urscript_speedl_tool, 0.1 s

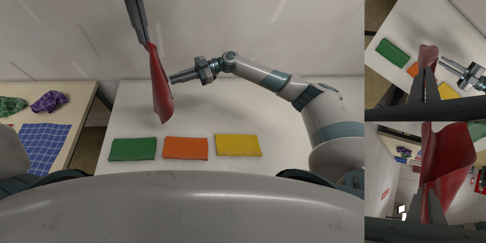R -42 423 437, -96 19 -21, 22 4 -97, 13. L -118 226 404, 1 100 -1, 65 0 76, 4. Base. Head 0 62. Camera 1548, 0 88 47, 100 0 0

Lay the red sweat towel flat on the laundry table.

speedl(in_tool([0.000, -0.015, 0.005, 0.00, 0.00, 0.00]), a=5) # right
rq_move(229) # right
speedl(in_tool([0.000, 0.000, 0.000, 0.00, 0.00, 0.00]), a=5) # left
rq_move(253) # left
set_base([0.000, 0.000, 0.00])
set_head([0.00, 0.00])
